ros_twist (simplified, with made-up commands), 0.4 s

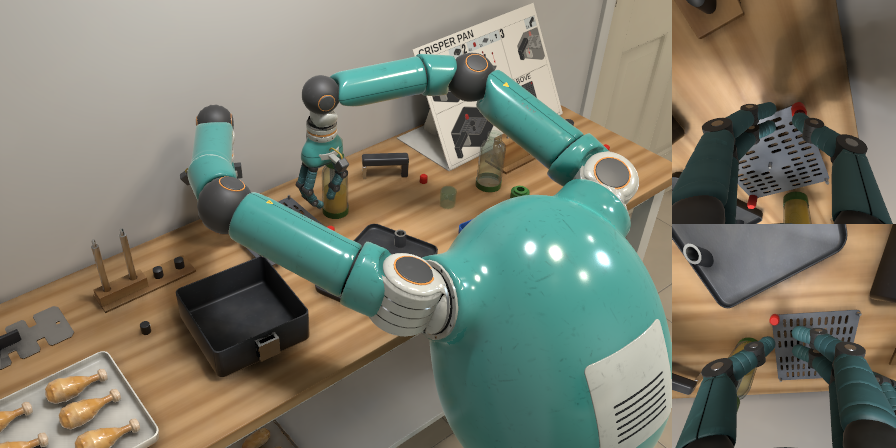R 483 110 127, 0 1 -100, -1 100 1, 18, tips 0 -18 146, 12 17 147, -12 17 147. L 626 264 53, 0 0 -100, 91 -42 0, 17, tips 0 18 145, 12 -17 146, -12 -17 146. Base. Camera -568 810 1068, 64 -44 -63, -58 -81 -2

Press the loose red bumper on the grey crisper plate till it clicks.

right_twist: {linear: {x: 0.000, y: 0.000, z: 0.000}, angular: {x: 0.00, y: 0.00, z: 0.00}}
right_gripper: {position: 0.019}
right_thumb: {thumb_x: 0.000, thumb_y: 0.000, thumb_z: 0.000}
right_index: {index_x: 0.000, index_y: 0.000, index_z: 0.000}
right_middle: {middle_x: 0.000, middle_y: 0.000, middle_z: 0.000}
left_twist: {linear: {x: 0.000, y: -0.001, z: -0.048}, angular: {x: 0.00, y: 0.00, z: 0.00}}
left_gripper: {position: 0.017}
left_thumb: {thumb_x: 0.000, thumb_y: 0.000, thumb_z: 0.000}
left_index: {index_x: 0.000, index_y: 0.000, index_z: 0.000}
left_middle: {middle_x: 0.000, middle_y: 0.000, middle_z: 0.000}
cmd_vel: {linear: {x: 0.000, y: 0.000}, angular: {z: 0.000}}
